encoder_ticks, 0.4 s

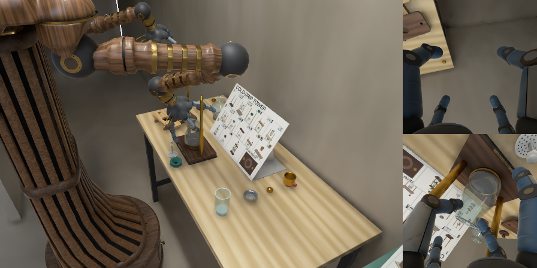R joints 17 88 -129 131 32 -84 44, 522 -18 866, 57 -1 -82, 5 100 3, 46, tips 0 -33 178, 116 0 177, 1 33 177, -116 0 177. L joints 92 68 -87 137 48 -96 -11, 557 492 1052, 44 23 -87, -65 74 -14, 150, tips 0 85 179, 85 0 179, 0 -85 179, -85 0 179. Torso joints 369. Base. Camera 91 -1104 1642, 32 75 -58, 92 -39 0
2244,3050,580,3537,2408,1093,2543,46,0,-33,178,116,0,177,1,33,177,-116,0,177,3098,2817,1060,3604,2595,959,1921,150,0,85,179,85,0,179,0,-85,179,-85,0,179,369,0,0,2048

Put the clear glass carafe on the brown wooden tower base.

2209,3000,546,3531,2317,980,2642,30,0,-19,172,116,0,177,0,14,169,-117,0,176,3099,2817,1059,3603,2594,960,1921,151,0,85,179,85,0,179,0,-85,179,-85,0,179,370,0,0,2048
